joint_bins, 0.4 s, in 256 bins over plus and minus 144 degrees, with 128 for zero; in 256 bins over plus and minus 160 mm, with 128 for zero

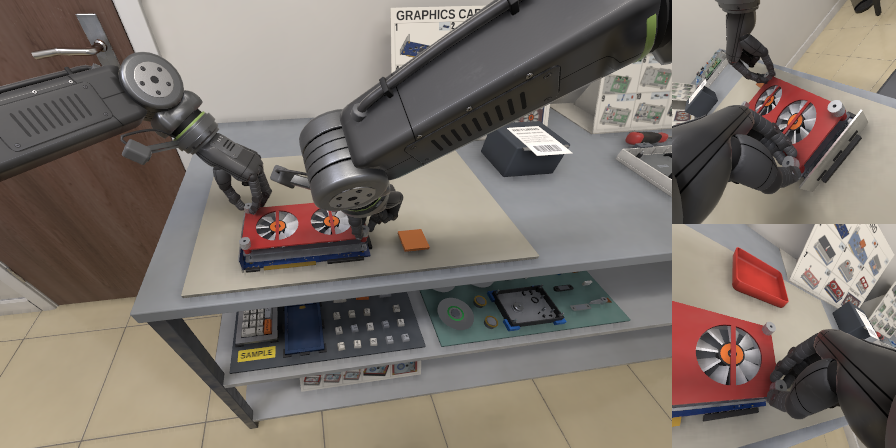R joints 145 15 -131 124 96 -70 129, 439 -94 64, 0 0 -100, 80 -60 0, 8, tips 13 29 104, 20 48 105, 5 50 105, -8 34 53, -17 33 48. L joints 103 36 -97 83 132 -73 -62, 516 84 66, 0 1 -100, 25 97 1, 8, tips 13 -29 104, 19 -49 105, 5 -50 105, -8 -34 53, -18 -33 48. Torso joints 533. Base. Camera 135 -10 386, 70 -10 -71, -14 -99 0

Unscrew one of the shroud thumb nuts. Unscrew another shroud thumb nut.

123 146 131 133 115 141 91 0 128 131 127 128 126 128 128 126 128 128 128 126 128 128 126 143 131 112 145 107 150 181 0 128 124 126 128 130 127 128 130 127 128 128 126 128 128 126 128 128 128 128
